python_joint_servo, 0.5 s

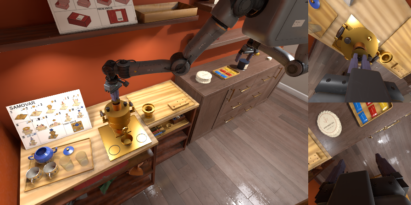R joints -15 6 -5 120 25 -97 -14, 367 -270 1149, 16 -1 -99, -7 -100 0, 94. L joints 9 27 72 60 -8 -88 -23, 207 769 1093, 1 1 -100, 67 -74 0, 15. Torso joints 783. Base. Camera -565 763 1732, 71 -22 -67, -28 -96 3
right.servo_j([-0.260, 0.100, -0.084, 2.100, 0.437, -1.686, -0.250])
right.gripper.move(0.094)
left.servo_j([0.151, 0.471, 1.249, 1.053, -0.144, -1.537, -0.401])
left.gripper.move(0.015)
torso.move(0.783)
base.move(0.000, 0.000, 0.000)

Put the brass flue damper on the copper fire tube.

left.servo_j([0.155, 0.480, 1.252, 1.011, -0.144, -1.512, -0.405])
left.gripper.move(0.007)
